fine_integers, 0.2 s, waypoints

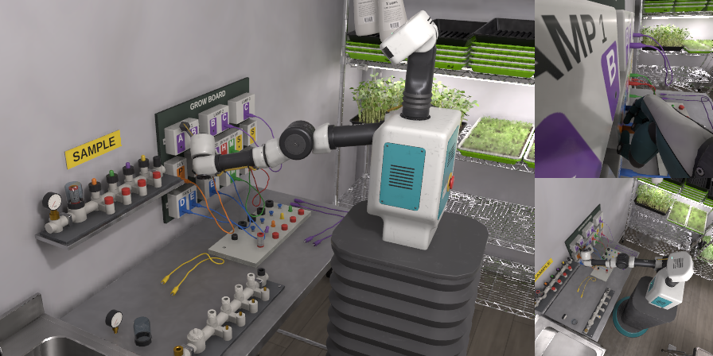R 728 -205 224, 58 -13 -80, -22 -97 0, 3, tips 14 35 104, 18 63 107, 7 44 71, -10 40 64, -22 39 58. Base. Camera -262 1279 975, 41 -82 -40, -90 -44 0
72795,-20518,22369,28992,-3301,9646,327,1411,3486,10378,1821,6251,10694,671,4376,7063,-1014,4016,6399,-2150,3924,5798,0,0,0

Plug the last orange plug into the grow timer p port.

72958,-20506,22565,29012,-3226,9692,1372,1965,2576,10734,1728,6626,10772,571,4371,7394,-1017,4052,6718,-2117,3938,5850,0,0,0
